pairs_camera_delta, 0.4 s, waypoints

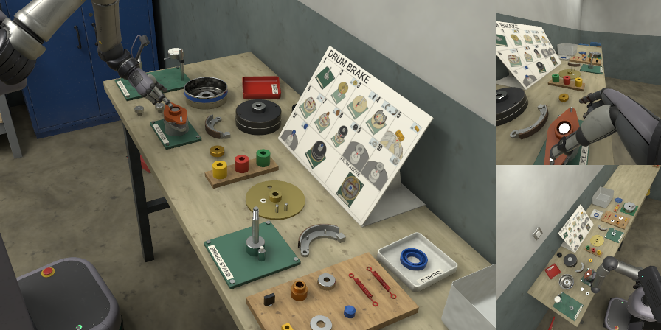R -229 -192 1584, 67 47 58, 29 56 -78, 60, tips 13 -10 103, 13 87 104, 5 37 63, -8 34 55. Base. Camera 898, 0 -81 -59

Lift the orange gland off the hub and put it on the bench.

position x=+13 y=+18 z=+18 grip=-25 thumb thumb_x=+0 thumb_y=+18 thumb_z=+2 index index_x=+0 index_y=-17 index_z=+1 middle middle_x=+0 middle_y=+0 middle_z=-1 ring ring_x=+0 ring_y=+0 ring_z=+0 | base forward=+0 left=+0 turn_left=+0.0
